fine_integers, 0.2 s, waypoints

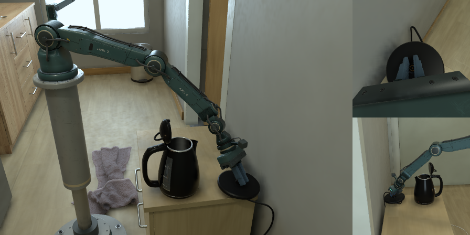R 630 -292 36, 37 -49 -79, -74 -67 7, 13. Camera 232 -1162 793, 15 87 -48, 99 -17 1
62968,-29237,3579,24867,-10647,7968,1321

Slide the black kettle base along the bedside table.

61933,-28576,3478,24418,-11321,7934,1316
